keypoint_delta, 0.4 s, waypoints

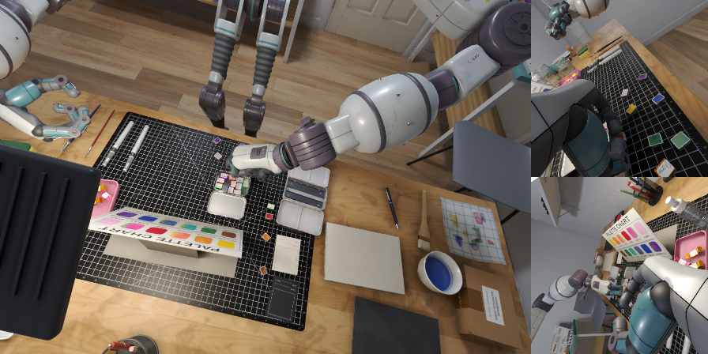R -302 458 392, 86 -7 51, 49 43 -76, 9, tips 24 37 133, 26 79 135, 9 54 93. L 53 647 347, -4 100 0, 99 4 -11, 1, tips 24 -41 133, 27 -69 136, 9 -55 79. Base. Camera 654, 15 87 47, 99 -17 0

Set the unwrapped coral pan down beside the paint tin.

R500500500502502496498498503t500502499i501497499m500500498 L500500500504501499495501500t500501500i500499500m500500500 B500500500
